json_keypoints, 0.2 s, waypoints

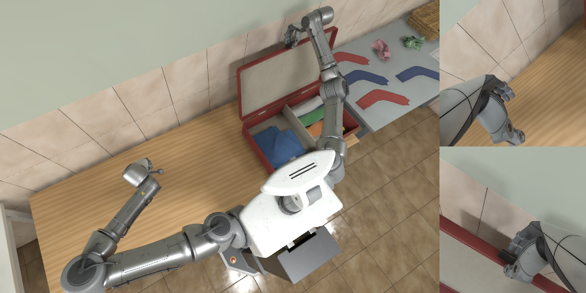R 751 -584 535, -7 11 -99, 100 -1 -7, 29, tips 15 28 134, 25 73 136, 7 74 136, -11 74 132. L 482 376 410, -20 3 -98, -97 14 21, 74, tips 11 -6 134, 24 -96 135, 7 -96 135, -11 -96 131. Base. Camera 57 257 1459, 34 -20 -92, -49 -87 1
{"right": {"points": [759.3, -597.1, 653.8, 726.3, -584.1, 536.6, 774.8, -584.5, 533.0], "thumb": [15.0, 28.4, 133.6], "index": [24.8, 72.8, 135.7], "middle": [6.6, 73.7, 135.8], "ring": [-10.9, 74.3, 131.6]}, "left": {"points": [506.6, 372.9, 527.6, 436.7, 382.6, 419.8, 527.6, 369.7, 400.5], "thumb": [11.3, -6.1, 133.8], "index": [24.4, -96.1, 135.1], "middle": [6.5, -96.1, 134.9], "ring": [-11.4, -96.2, 131.2]}, "base": [0.0, 0.0, 0.000]}

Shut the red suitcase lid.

{"right": {"points": [759.0, -596.9, 651.6, 725.8, -584.0, 534.4, 774.8, -584.4, 530.8], "thumb": [15.1, 28.0, 133.7], "index": [25.2, 73.1, 135.7], "middle": [6.6, 73.2, 135.8], "ring": [-10.9, 74.7, 131.7]}, "left": {"points": [507.0, 373.1, 527.4, 437.1, 382.8, 419.6, 527.8, 369.9, 400.3], "thumb": [11.0, -5.7, 133.6], "index": [24.6, -96.2, 134.7], "middle": [7.2, -96.0, 135.0], "ring": [-11.3, -96.7, 131.7]}, "base": [0.0, -0.1, 0.000]}
